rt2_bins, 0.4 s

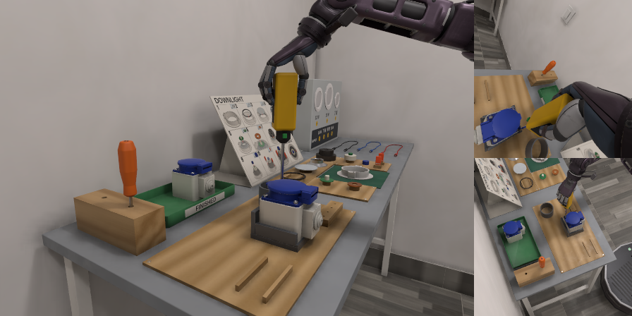R 348 -446 263, -1 -3 -100, 96 27 -2, 37, tips 12 14 104, 17 64 105, 3 64 106, -11 65 102, -23 60 92. Base. Camera 268 138 283, 28 -93 -23, -96 -29 0

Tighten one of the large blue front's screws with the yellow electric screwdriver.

0 129 130 126 128 128 128 186 128 128 128 128 128 128 128 128 128 128 128 128 128 128 128 128 128 128
